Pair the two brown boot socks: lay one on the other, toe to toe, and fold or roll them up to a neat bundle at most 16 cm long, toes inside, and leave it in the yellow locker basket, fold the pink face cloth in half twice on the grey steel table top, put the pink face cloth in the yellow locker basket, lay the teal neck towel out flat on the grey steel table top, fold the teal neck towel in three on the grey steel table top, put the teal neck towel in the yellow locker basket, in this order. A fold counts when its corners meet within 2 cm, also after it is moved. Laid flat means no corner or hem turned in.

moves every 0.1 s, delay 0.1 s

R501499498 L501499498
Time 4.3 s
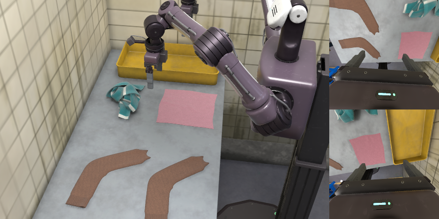C539 R525728675500600500526500596110e599654657 L490726576500600500527500596110e535653512

R501496498 L501497498
R501489499e496491499 L501490498e499492503
R501481499e496482500 L501481498e499483503
R501476498e496478499 L502476499e500479504
R502476498e496479498 L502476498e500480504
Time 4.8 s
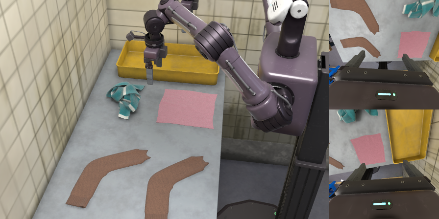C539 R525722675500600500526500596110e599650657 L490720576500600500527500596110e535648512

R502478499e496480499 L501478498e499481504
R501484499e496482502 L501485499e497483502
R500493498 L501494499
hold
hold
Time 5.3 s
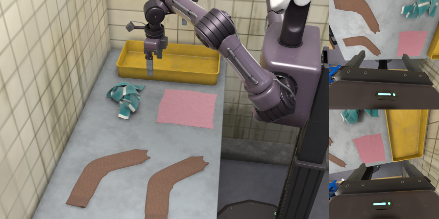C539 R525714675500600500526500596110e599640657 L490712576500600500527500596110e535639512

hold
hold
hold
R502499500
R504499503500501501500
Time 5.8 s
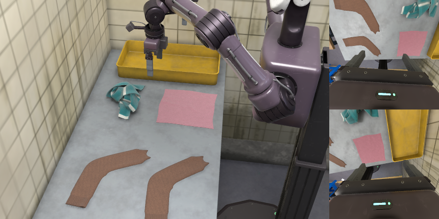C539 R525714675500600500526500596110e599640657 L490712576500600500527500596110e535639512

R507498507500503502500
R510498511499504502500
R513498515499505503500
R517500518499506503500
R520502520498507503500e517506508
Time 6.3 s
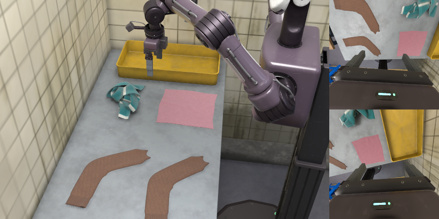C539 R530714681496600499533503594110e605642660 L490712576500600500527500596110e535639512

R521504521497508504500e520508509
R523507521496508505500e523513512
R524512520496508505500e524517513
R524517518495508505500e524521514
R523522514493508505500e523525515
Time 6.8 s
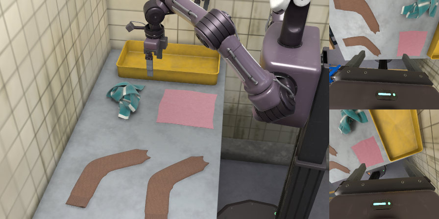C539 R542719694486599493546513588110e619649666 L490712576500600500527500596110e535639512

R520528508492507504500
R516533502491506504500
R510537494490504505500
R504540486490503505500
R497541480490502504500e506542512
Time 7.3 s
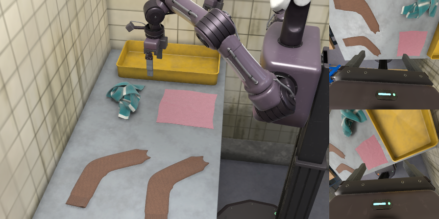C539 R550737696476594477553533578110e632667675 L490712576500600500527500596110e535639512

R490541473489501503500e496545512
R484540467489500502500e492545511
R479537460490498502500e486543509
R473533453491496501500e480543507
R469528446493494501500e472541505
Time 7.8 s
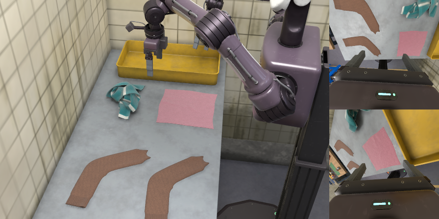C539 R541760679471586458551550570110e631690680 L490712576500600500527500596110e535639512

R466522441494492501500e465535503
R466516438496491501500e461528501
R466510437498489502500e456521499
R469506437500487502500e454515496
R473502438502487502500e452508494
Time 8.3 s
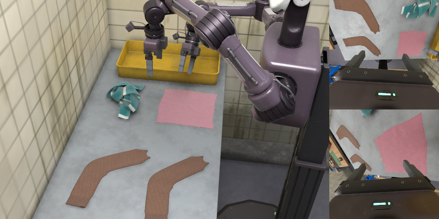C539 R521770646479582447537557573110e613707681 L490712576500600500527500596110e535639512

R477499441505487502500e452500492
R480497446507487502500e452495489
R484496451508487502500e455490487
R487496457510487503500e457486485
R490496463511488504500e460482484
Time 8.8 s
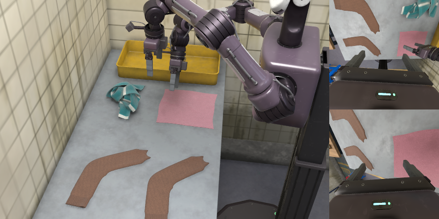C539 R509770616489588453515548586110e587706677 L490712576500600500527500596110e535639512

R492496470512490504500e464480483
R494496476513491504500e468478482
R495496481513491504500e472475482
R495497487512492504500e476476481
R495497492512494504500e481478484
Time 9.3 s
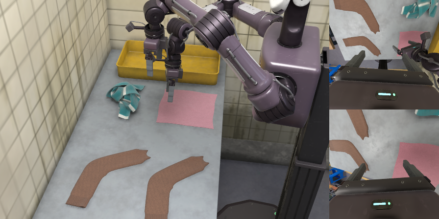C539 R504768603490596473494526596110e569694668 L490712576500600500527500596110e535639512

R495496495511495504500e483478483
R496497498510495504500e487481485
R496496499509496504500e489484486
R497496500508497503500e491487488
R498497501506498502500e493490490
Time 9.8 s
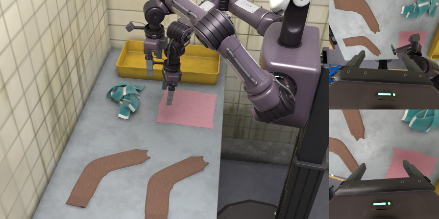C539 R501767601485598491484506599110e561683660 L490712576500600500527500596110e535639512

R499498501504499501500
R500498500503499501500
hold
hold
hold
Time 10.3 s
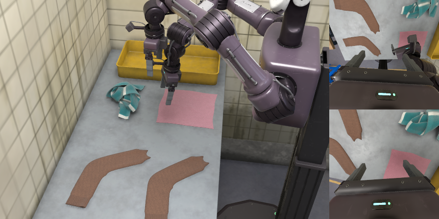C539 R500766602483599497482500598110e559679657 L490712576500600500527500596110e535639512

hold
hold
R502499499
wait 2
R500500495500500501500 L499504493501502501500
R500501491500499501500 L496509487501505502500
R499503484500498501500e492500491 L491516476501510502500
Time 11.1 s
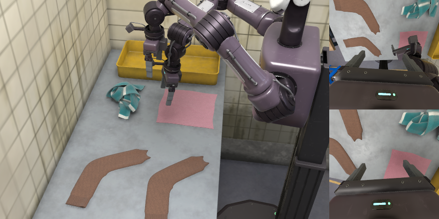C539 R500766601482598497482500598110e559679657 L490713574499600500529500596110e534639510

R497505478499497502500e490500488 L487523467502514503500
R496507472499497503500 L484530458503517505500
R496507469499496504490 L482533453503520505490e487518452
R496507467499496504500 L481534452504521505500e485527450
R496508469499496504477 L481535453504520505477e488531450
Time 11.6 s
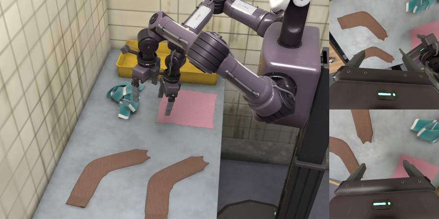C539 R498770587478597494476500597110e554681651 L480729554493600506557499582110e529644490

R496508469499496504500 L482535453504520504500e491536452
R497508470499496503480 L482534454505521504464e494542453
R497508470499495503500 L481534454505521504500e498543457
R496507471499495504487 L481534453505520504474e502539465
R497508471498496504500 L482534454505520504500e505536471
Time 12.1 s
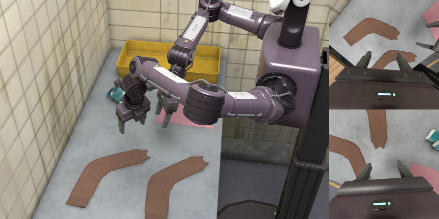C539 R495775570472596491467500595068e546684640 L469749528490598520584497554067e525664462

R497508471498496504490 L482534455504521504491e505531478
R497507471499496503500 L482534455504521503500e502528486
R496507472499496503497 L482533456505520503496
R496508472498496504500 L482532457506519503500e495519501
R497507473498496504500 L483531458505519502500e488519510
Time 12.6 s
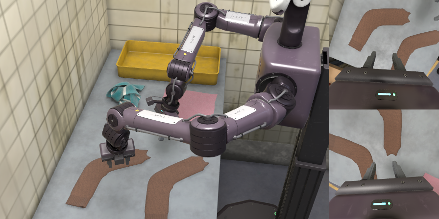C539 R492779553467593486460500592048e542688628 L458768502495594532598499518048e528681450

R498506476499497503500 L485529462504518501500e482519517
R498505478499497502500 L486525466504516501500e479519526
R499504483499497502500 L489519473503512501500e481518528
R499502489499498502500 L493513482502509501500e482516525
R501501495 L498506492501505501500e489511517
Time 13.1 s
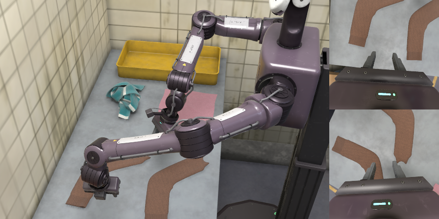C539 R490783541464592482455499589048e539691619 L449783483505591540599499489048e520690458

R502500499
hold
hold
hold
hold
R501499502
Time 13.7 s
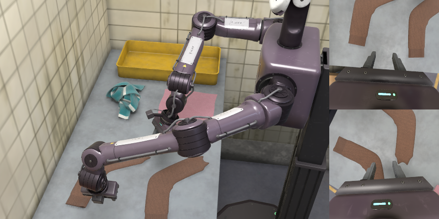C539 R490783540463591482455499589048e539692618 L449784482506591540599500486048e519693461

R501499503 L504498502
hold
hold
hold
hold
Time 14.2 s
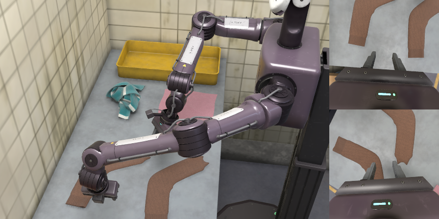C539 R490783540463591482455500589048e539692618 L449783482506591540599500486048e519692460

B506502494
B516507484
B526511473
B533513466
B536514464
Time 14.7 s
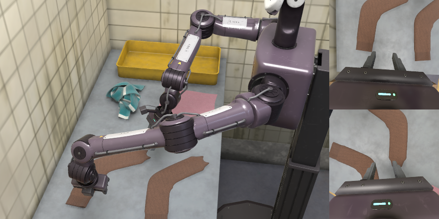C539 R481783547462591484460499592048e536692621 L437783491508591540598500480048e508693465

B532513468
B523510476
B512505487
hold
hold
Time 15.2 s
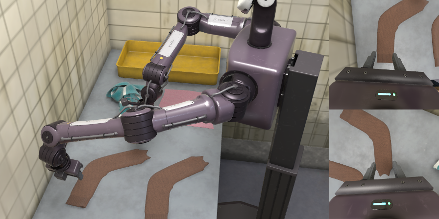C539 R466783558461591487468500595048e528692628 L417784506512591539596500471048e484692473

hold
hold
hold
hold
hold
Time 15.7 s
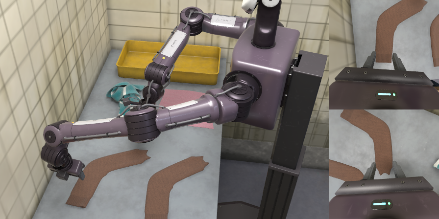C539 R467783558461591488468500595048e528692627 L418784506512591539596500471048e485693474

hold
hold
R502500501
R501505501 L502504501
R501511500 L502511500
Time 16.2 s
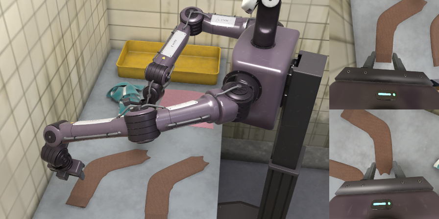C539 R468783558461591487468500595048e528692627 L419784506511591539596500471048e485692474

R502519499 L502520500
R503528499 L503527499
R503536499500499500500e499522493 L504535499
R503540499e499522490 L503538499
R503537500e500522490 L503536499
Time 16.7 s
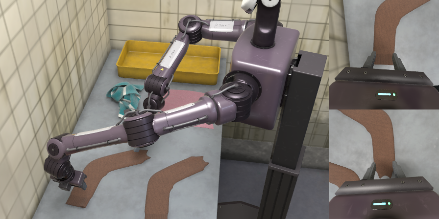C539 R468799557462591487468500595048e527700625 L419799505512591539596500471048e484700477

R502531500e501519492 L503530499500499501500
R502522500e501514493 L503521500
R502514500e501510495 L503514501
R501506500e501505498 L502506501
Re500503497
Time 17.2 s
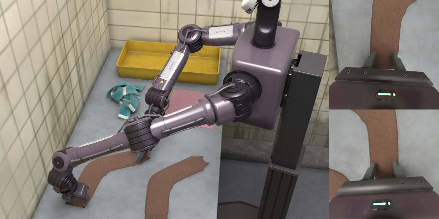C539 R468811556461591487468500595048e528709621 L419811505511591540596501472048e483711483

R502505501500500499500
hold
hold
L503503500
R502504502 L502502499
R503503502
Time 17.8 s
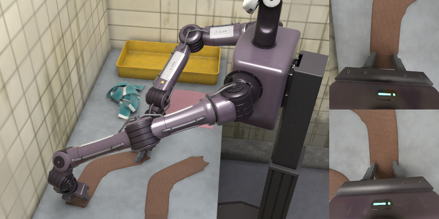C539 R468811556461591486468500595048e528708621 L419811505511591539596500472048e483711484

L502501499
R503502502500500499490 L503501499499500500490
R503502502500500499490 L503501499499500500490
R502502501501500500490 L503501500499500500490
hold
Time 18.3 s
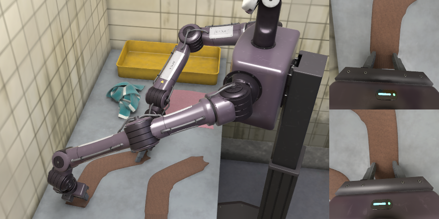C539 R468811557461591486468501595048e528708622 L419811505511591539596500472048e483711484

R502502501500500499490 L503501500500500500490
R503502501500500499490 L503501500500500500490
R502502502500500500490 L503501500500500500490
R502502502500500500490 L503501500500500500490
R502501502500500499491 L503501500499500500490
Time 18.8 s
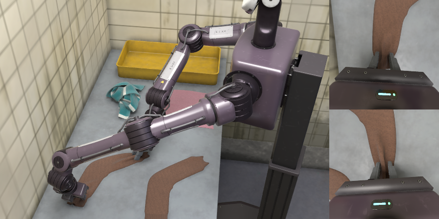C539 R468811556461591486468500595019e528708622 L419811505511591539596500472029e483711484

R502502502501500499491 L503501500499500500490
R501502501501500500495 L503501500500500500490
L503501500500500500491
R502501501 L503501500499500500492
L503501500499500500495
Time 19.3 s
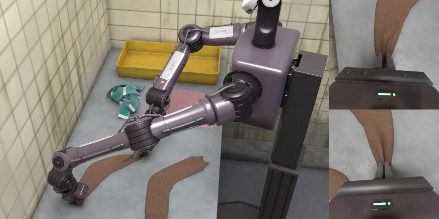C539 R468811557461591487468500595004e528708622 L419811505511591539596500472008e483711484

R502502501
R502502501500500499490
hold
L503502500
R502501501500500500500 L503502500500500500490
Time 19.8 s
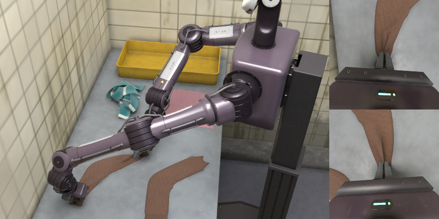C539 R468811557461591487468500595003e528708622 L419811505511591539596500472005e483711483

hold
hold
hold
R501497502 L503497501
R501492503 L503492501
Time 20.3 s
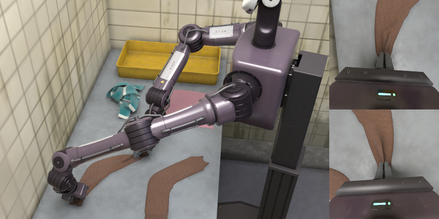C539 R469811557461591487468500595003e528708622 L419811505511591540596500472004e483711484

R502484502 L505484501
R507476501 L511475500499501500500
R516472500e500483508 L521470496
R523471497 L530470494
R530472498 L535471496
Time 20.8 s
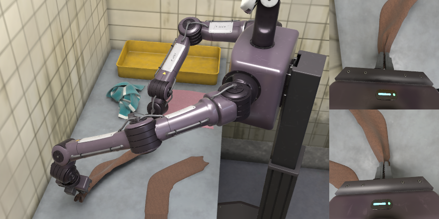C539 R473800557461591487468500595003e528703626 L424800504511592538596500472004e485702472

R534473501500501499500 L537473502501502499500
R536475510500503499500e505484516 L536474515500504499500
R537477519500505499500 L532476528500505500500
R537481528500507500500 L528480541500507500500
R538486534500508500500 L527485549500508499500
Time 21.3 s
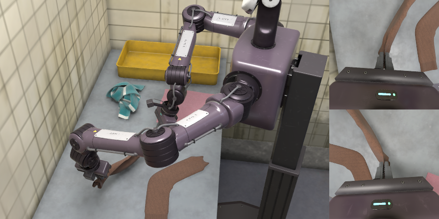C539 R491786562461591489473500596003e531694636 L443787511513592538594501466004e497694454

R539491536500508500500e516492528 L526491554500508499500e486496515
R540496537501508500500e516493526 L526496555500508500500e485496520
R541499537501508499500e518496526 L525498554500508500500
R540499536500508499500e520497527 L526499553501508500500
R537499533500508500500 L524499550501508500500
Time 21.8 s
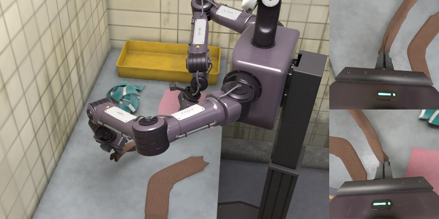C539 R515783583460592496489500599003e543690655 L458783543520592535587500451004e489693465

R533499529500507500500 L521499544500507500500
R526499523500505500500 L516498534500505500500
R518499515500504500500 L512499523500504500500
R510499507 L506499511
L502499503
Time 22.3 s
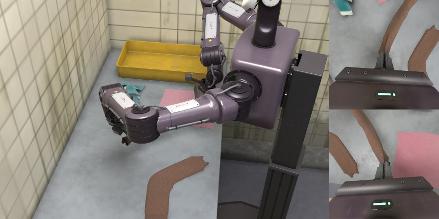C539 R527782594459591499498500600003e552690663 L466783560523592533582499443004e484694474

L501499499
hold
hold
hold
L501499500
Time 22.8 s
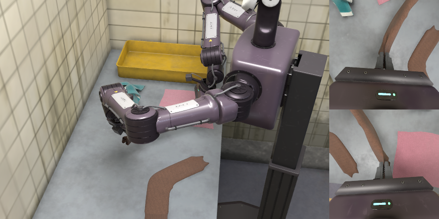C539 R527782594460591499498500600003e552690663 L466783560523592533583500444004e484694475

R501500500 L500499500
hold
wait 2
B500500501
B500500509
B500500522
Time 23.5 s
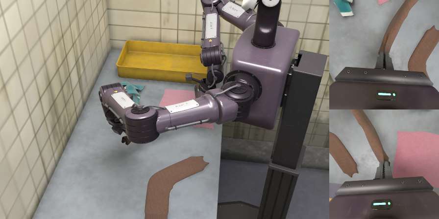C539 R527782594460591499498500600003e552690663 L465783560523592533583500444004e484694475

B499500537
B499500549
B499500559
B499500566
B498500570
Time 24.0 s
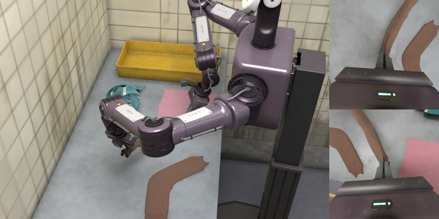C539 R521782584460591493483500599003e535690655 L465783540518592536590500457004e497694459

B498500571
B498500569
B499500564
B499500555
B499500544
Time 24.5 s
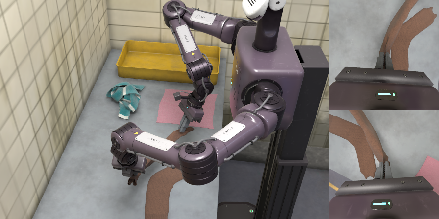C539 R515782563463591483458500591003e509690636 L472783506508592540598500482004e524694436

B499500532
B500500518
hold
hold
hold
